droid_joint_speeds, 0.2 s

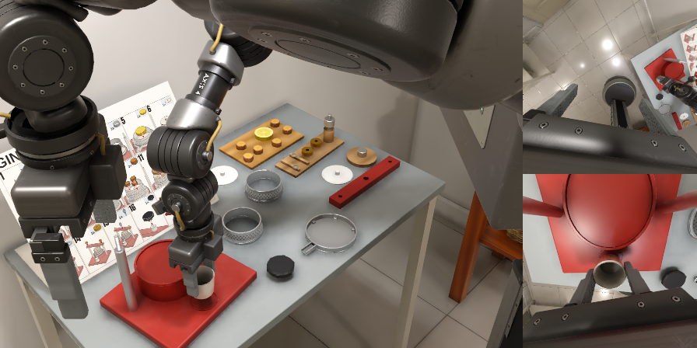R joints 73 4 -117 69 -58 -6 2, 515 -83 85, 0 0 -100, -43 -90 0, 50. L joints 131 29 -128 95 -72 34 150, 547 283 518, 0 0 -100, 0 -100 0, 110. Torso joints 937. Base. Camera 375 672 909, 2 -79 -61, -100 -1 -2

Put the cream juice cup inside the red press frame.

[-0.06, -0.05, -0.17, -0.13, 0.18, 0.08, 0.00, 0.61, -0.01, 0.00, 0.00, 0.01, 0.01, -0.01, 0.01, 0.00, 0.005, 0.000, 0.000, 0.00]
